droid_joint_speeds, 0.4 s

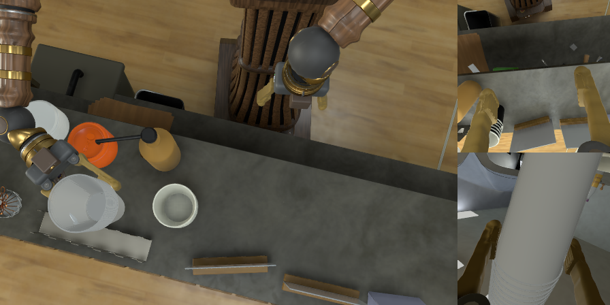R joints 108 57 49 63 34 -54 -113, 652 -369 251, 63 77 -2, -77 63 -1, 82. L joints 149 -10 39 88 -14 -63 45, 430 -23 240, 0 0 -100, 0 100 0, 100. Torso joints 613. Camera 691 -127 1015, -19 -1 -98, -7 100 0

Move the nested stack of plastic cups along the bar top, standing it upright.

[0.14, -0.11, 0.17, 0.44, 0.15, 0.58, -0.09, 0.23, 0.00, 0.00, 0.00, 0.00, 0.00, 0.00, 0.00, 0.00, 0.000]
